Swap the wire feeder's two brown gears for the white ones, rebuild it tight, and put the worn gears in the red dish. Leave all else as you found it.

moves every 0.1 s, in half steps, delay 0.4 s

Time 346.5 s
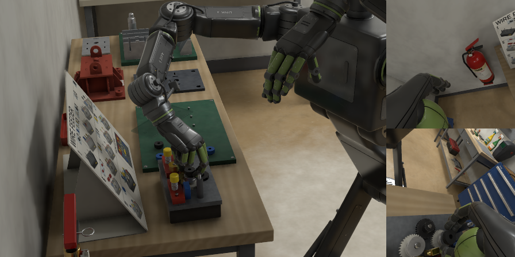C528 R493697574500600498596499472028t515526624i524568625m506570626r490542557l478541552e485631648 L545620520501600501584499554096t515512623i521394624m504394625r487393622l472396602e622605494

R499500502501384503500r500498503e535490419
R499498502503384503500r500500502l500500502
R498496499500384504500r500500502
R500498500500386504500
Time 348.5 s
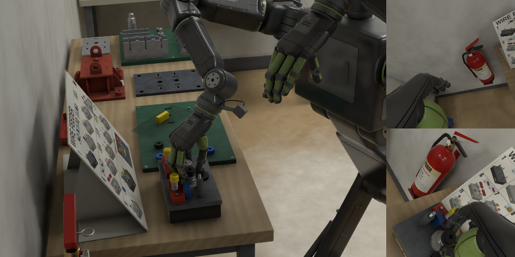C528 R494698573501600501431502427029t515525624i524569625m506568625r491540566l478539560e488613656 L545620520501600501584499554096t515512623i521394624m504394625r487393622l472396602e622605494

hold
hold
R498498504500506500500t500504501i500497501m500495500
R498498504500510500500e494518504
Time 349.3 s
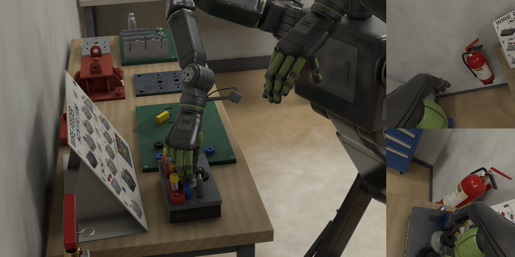C528 R494697573501600500464500407025t515527625i524568626m507566626r491540566l478539560e488611662 L545620520501600501584499554096t515512623i521394624m504394625r487393622l472396602e622605494

R498500499501590498500t504533486i498484495m499484493
R498498499500606500500t506539480i497480492m499480490r500500497l501500497e508502405
R498498499500614500500t506538481i497482493m499482491r499500497l501500497
R498498499500616500500t505536482m499483492
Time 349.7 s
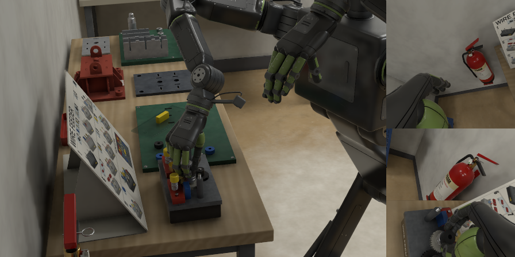C528 R494698573501600500433501425019t515531624i524564625m506565625r491540565l479539558e487616658 L545620520501600501584499554096t515512623i521394624m504394625r487393622l472396602e622605494

R497498501501618498500t505533484i498484494m499485493r500500497l500500498e525510406
R495498502501618498500t504529488i498486496m499487495r500501497l500500498
R495496502501616498500t503525490i497489497m500489496l500500498
R496498505501616498500t503522492i497491497m501490496r500501498l500501498e519526445
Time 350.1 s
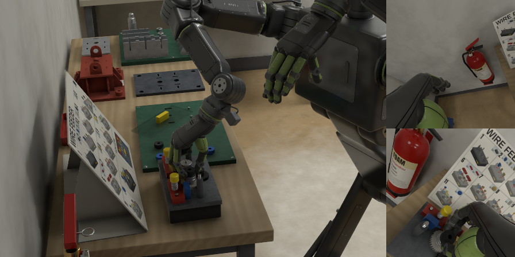C528 R494698573502600499400502497016t514532624i524563624m506563624r490540561l479539555e489618638 L545620520501600501584499554096t515512623i521394624m504394625r487393622l472396602e622605494

R496498505501618498500t503518494i498493498m501492497r500501498
R498498506501618498500t502515496i499494499m500494498
R498498506501616498500t502513496i499495499m500495498r499501499l500501499e509530475
R498498506498616499500t502512496r499501499
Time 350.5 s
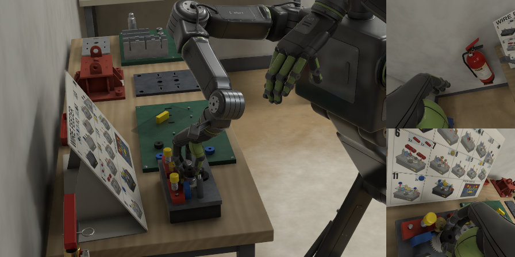C528 R493698573502600499432502573017t514531624i524563625m506563625r490541558l479539552e494622624 L545620519501600501584499554096t515512623i521394624m504394625r487393622l472396602e622605494

R498498506498616499500t502512497i499496499m500496499l500501499
R499498506499616497500t503513496i499495498m500495498r500501499
R499498506499618497500t504518494i499493497m499493497
R499500506498618499500t504519494i499493498
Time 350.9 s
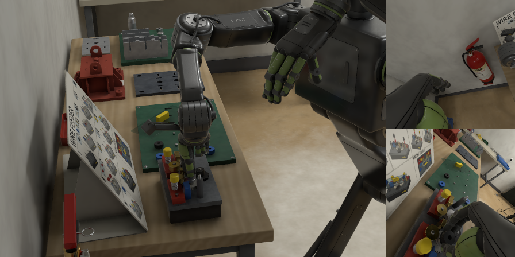C528 R493698573501600499512501599018t514530624i524563625m506564625r490542557l478541551e495628619 L545620519501600501584499554096t515512623i521394624m504394625r487393622l472396602e622605494

R499498506498616499500t504521493i499492498m500492497e470498574
R502498505496618498500t505525491i498490497m500489496
R502498505496618498500
R500498504496618498500t506524492m500490496
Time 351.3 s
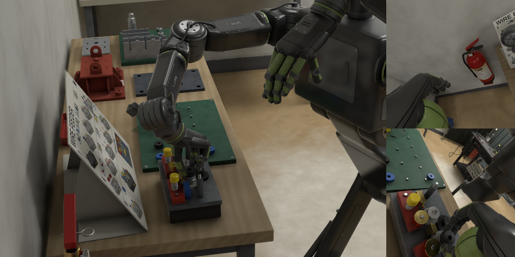C528 R493698573500600499583501556018t514531624i524563625m506563625r490543556l478541551e491633627 L545620519501600501584499554096t515512623i521394624m504394625r487393622l472396602e622605494

R501498503498618499500t506522492i498491497
R501498503498618499500t507521493i498492497m500490496
R501498503496610498500t509518494i499493498m499491496
R500498500496602498500t511517495i499494498e511438550
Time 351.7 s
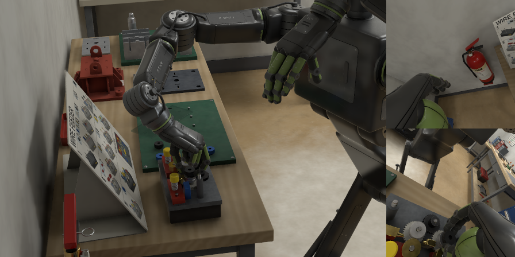C528 R493697574499600499597500475017t512531624i524562625m506564625r490543556l478541551e485631647 L545620520501600501584499554096t515512623i521394624m504394625r487393622l472396602e622605494

R499496497496574500500t510516495i499496499m499489496
R496496498496536500500t509517495i499496499m499487496
R494496498497512501500t508519494m499486495
Rt509519494
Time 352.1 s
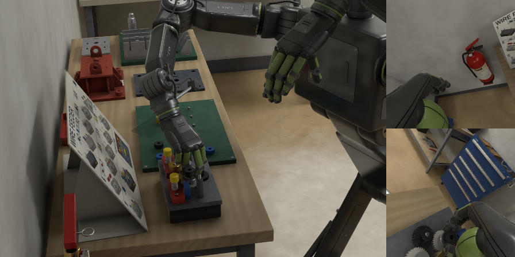C528 R494698574500600500549500413016t512532623i523560624m507566625r490543556l478541551e486622663 L545620520501600501584499554096t515512623i521394624m504394625r487393622l472396602e622605494

Rt509518494
Rt508516495i499497499m498489496
Rt504508498i499499499m499494498
Rt500499500i500501500m501500500
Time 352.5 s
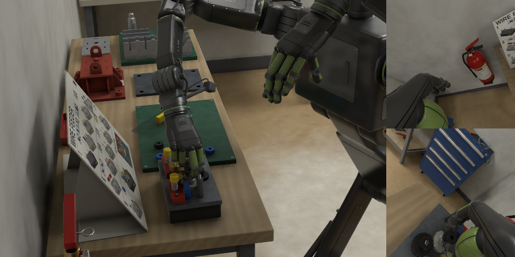C528 R495697574501600500535499406016t512532624i523560624m507566626r490543556l478541551e487618664 L545620520501600501584499554096t515512623i521394624m504394625r487393622l472396602e622605494

Rt500498500i500502500m501502500
Rt500496500i500504500m500504500
Rt500496500i500504500m499504500
Rt500497500i500503500m500502500
Ri500502500
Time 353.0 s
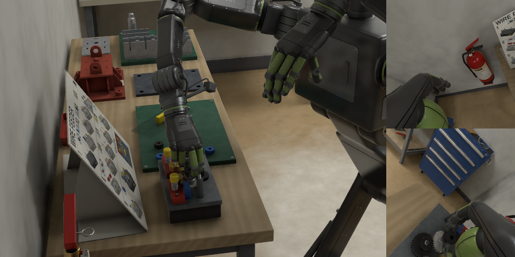C528 R495697574501600500535499406020t512530624i524561624m508568626r490543556l478541551e487618664 L545620520501600501584499554096t515512623i521394624m504394625r487393622l472396602e622605494

Rm500499500
R501488503
R501470503
R499456506500492500500i500499500
R497452512500480500500t501499500i500500501r500499501l500499501
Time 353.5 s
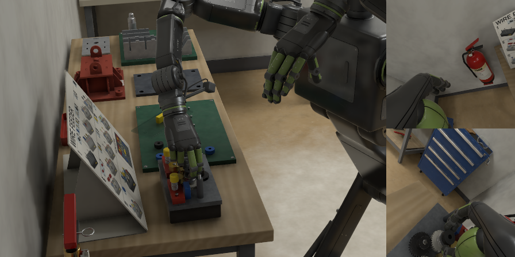C528 R494697574500600499535499406027t512527624i524566624m508571626r490543556l478541551e487617664 L545620520501600501584499554096t515512623i521394624m504394625r487393622l472396602e622605494

R491458531500462500500t502498501i500502501m499500500r500497503
R482468551500444500500r500498506l500499504
R474480569500428500500t502499500i500502500m499499499l501499504
R472490579500412500500r500500503l501499506
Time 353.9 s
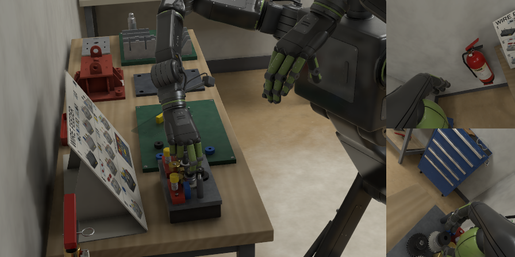C528 R494691574500600499538499408027t512526624i524566624m507570626r490543556l478541551e487616667 L545620520501600501584499554096t515512623i521394624m504394625r487393622l472396602e622605494

R471496581500402500500i500501500r500500502
R472500579502398501500r500500502l500500504
R474504576501398503500r500500502l500500502
R475506572501398503500r500500502
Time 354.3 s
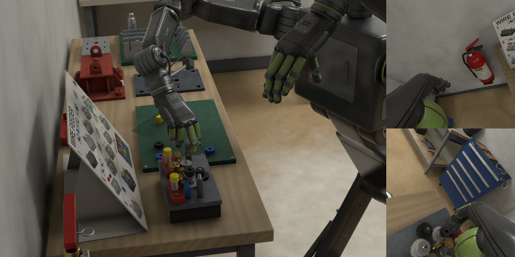C528 R489685586500600498575499433029t514525624i524568625m506570625r490540561l478540555e486623671 L545620520501600501584499554096t515512623i521394624m504394625r487393622l472396602e622605494

R475506572504400502500r500500502e497498471
R475508572504400502500r500500502e500490480
R473512571501398503500e502478490
R474516569501398503500e504480506
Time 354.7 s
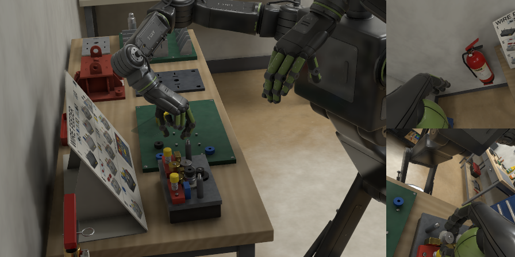C528 R482686602500600496600500501030t514525624i524569625m506569625r490540564l478539559e485626667 L545620520501600501584499554096t515512623i521394624m504394625r487393622l472396602e622605494

R476522570503398503500e503496523
R475528572503398503500
R474538569501400503500
R475550568501400503500
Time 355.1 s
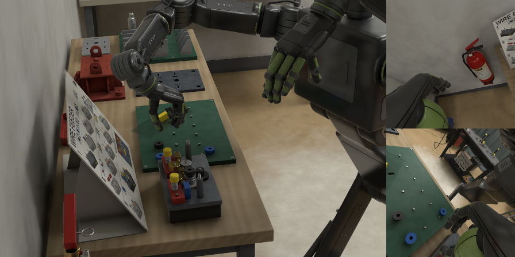C528 R477688617501600496573502568030t514525624i524569625m506569625r490540566l478539559e486623666 L545620520501600501584499554096t515512623i521394624m504394625r487393622l472396602e622605494

R481558555501412503500
R488560538501426503500
R493554521501444503500
R498542510501462503500
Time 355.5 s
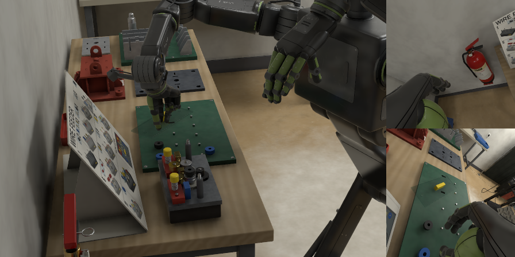C528 R471695631502600497508503600030t514525624i524569625m506569625r490540566l478539559e487625677 L545620520501600501584499554096t515512623i521394624m504394625r487393622l472396602e622605494

R500526504499478502500
R504510502500490500500
hold
R502498501
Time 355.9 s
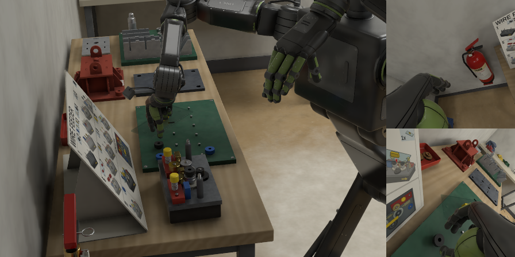C528 R468707638502600498460503591030t514525624i524569625m506569625r490540566l478539559e489629684 L545620520501600501584499554096t515512623i521394624m504394625r487393622l472396602e622605494

hold
R502506501
R503518499501502503500
R503524499
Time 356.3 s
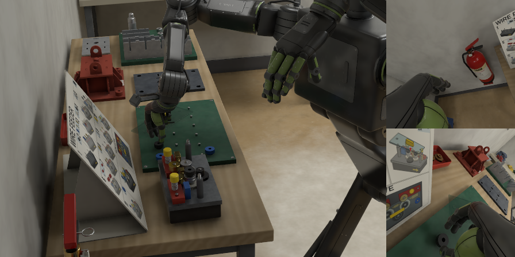C528 R468710639502600498453502588030t514525624i524569625m506569625r490540566l478539559e489629685 L545620520501600501584499554096t515512623i521394624m504394625r487393622l472396602e622605494

R502524501
R501518503e497504492
Re499498497
hold
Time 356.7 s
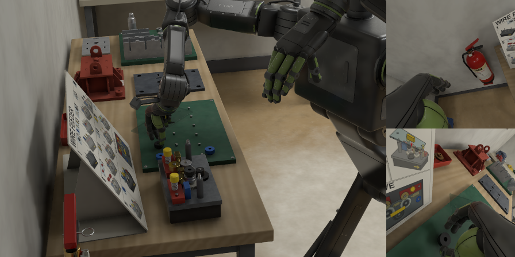C528 R468713638501600499454502589030t514525624i524569625m506569625r490540566l478539559e488631683 L545620520501600501584499554096t515512623i521394624m504394625r487393622l472396602e622605494

hold
hold
hold
R503498499
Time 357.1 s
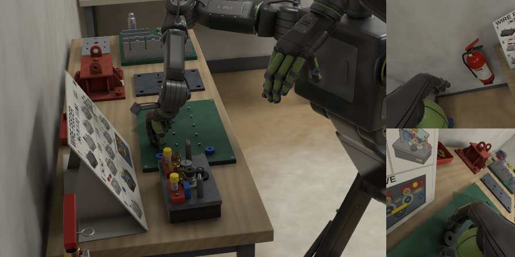C528 R468716639501600499454502589030t514525624i524569625m506569625r490540566l478539559e488631682 L545620520501600501584499554096t515512623i521394624m504394625r487393622l472396602e622605494

hold
R503498499
hold
hold
Ri500499500
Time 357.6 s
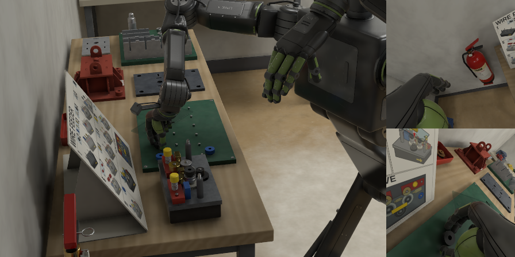C528 R468716638501600499454502589030t514525624i524569625m506569625r490540566l478539559e488631682 L545620520501600501584499554096t515512623i521394624m504394625r487393622l472396602e622605494

Rt501504500i500495500m500496500
hold
Ri500495500m500496500
Rt500503500m500497500
Rt501509498i499495499m500496499r500500499
Rt502526491i498487496m499488495r500500497l501500498
Rt504538482i497481492m499482491
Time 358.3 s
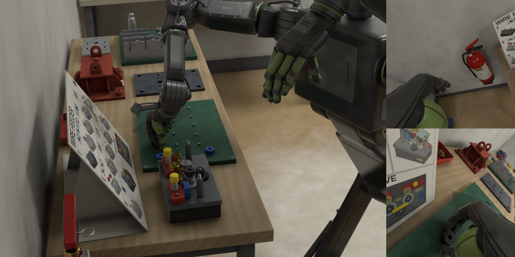C528 R468716638501600499454502589022t515528624i524565625m506566625r490540566l478539559e488631682 L545620520501600501584499554096t515512623i521394624m504394625r487393622l472396602e622605494

Rt503531486i498484493m499484492r500500497l501501497
R502488501500498500500t503528488i498484494m500484493r500500497
R502472501t502524491i498487496m500487495l501500498
R503450499500486500500t502520493i498489497m500489496r500500497l500500498
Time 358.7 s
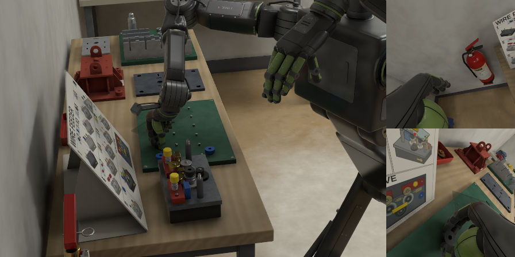C528 R468716638501600499454502589016t515532623i523562625m506564625r490540564l479539558e488631682 L545620520501600501584499554096t515512623i521394624m504394625r487393622l472396602e622605494

R505434493500468500500t501515495i498492497m499491497l500500498
R511420479502446501500t501510497i499494498m500493498r500501497l500500498
R519414460502428501500t501507498i499496498m500495498r500501497l500501498e516458524
R528420440500412500500t500505499i500497499m500496499l500501498e516456518
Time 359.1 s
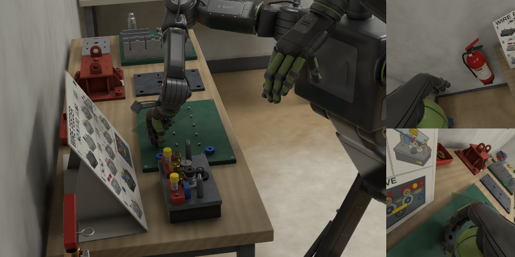C528 R468712638501600499453502588016t515532624i524561625m506564625r490540561l479540555e489629684 L545620520501600501584499554096t515512623i521394624m504394625r487393622l472396602e622605494

R535434424500402500500r500501498
R542450413500396500500t501510497i499495499m500494498l500501499
R543464405500394500500t501513496m500493497r499502499
R545476402500392500500i499495499
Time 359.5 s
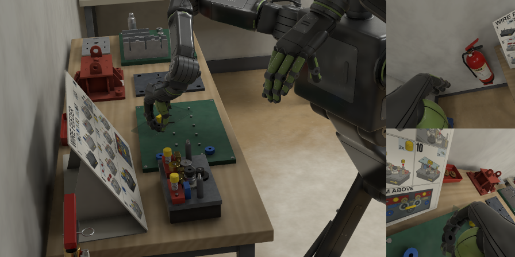C528 R471695632501600500419501559018t515530624i524561625m506564625r490541558l479541553e492620690 L545619520501600501584499554096t515512623i521394624m504394625r487393622l472396602e622605494

R546484398500392500500t501511497e497490488
R545494402499402502500e491492474
R542502409497414501500t501510498m500494498e489494465
R534518426498432499500
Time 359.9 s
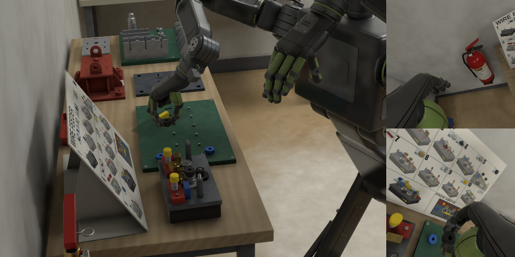C528 R480686613501600501401501486017t515531624i524561625m506564625r490542556l478542551e493617690 L545620520501600501584499554096t515512623i521394624m504394625r487393622l472396602e622605494

R523532447499450497500t500509498i499496499l500500499
R515540470499466497500i499497499m499495499
R507536490498482499500t500507498i500498499m499496499
R502524501t500505499m500497499r500500501l501499501
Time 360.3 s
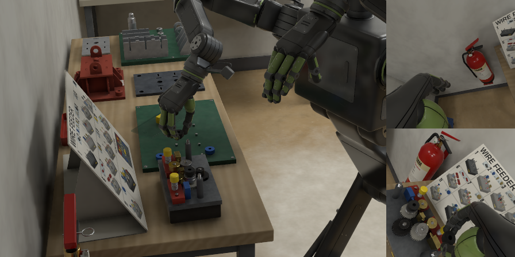C528 R489685593499600501433500426018t515530624i524561625m507564625r490543556l478542551e491615683 L545620520501600501584499554096t515512623i521394624m504394625r487393622l472396602e622605494

Rt500503499i500499500r500499502l501499502
Rr500499503l501499503
R502500501r500499503
Rt501505499
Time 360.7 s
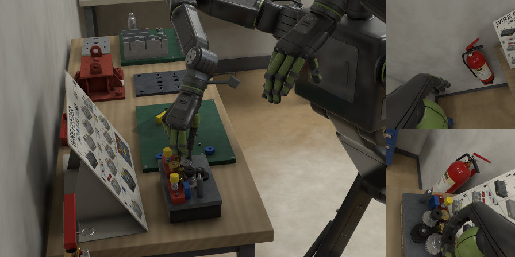C528 R492693587500600501451501413018t515530624i524561625m506564626r490543556l478542551e489619680 L545620520501600501584499554096t515512623i521394624m504394625r487393622l472396602e622605494

Rt501506499i500498499
R500500500
R500502500498498499500r500500499
R501506503m500496498
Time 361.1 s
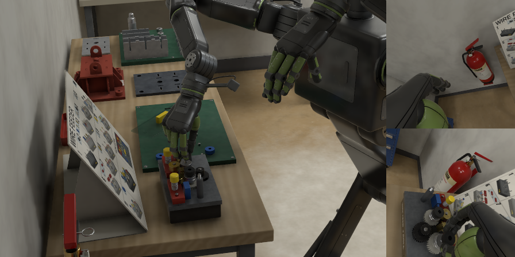C528 R492694587500600500450500413019t515529624i524562626m507564625r490542559l478541554e489619680 L545620520501600501584499554096t515512623i521394624m504394625r487393622l472396602e622605494

R501508503t500506498l500500499
R502508501
R502506501t500507498i499497499r500501499
Rt501511497i499496499m499495498r500501498l500501499
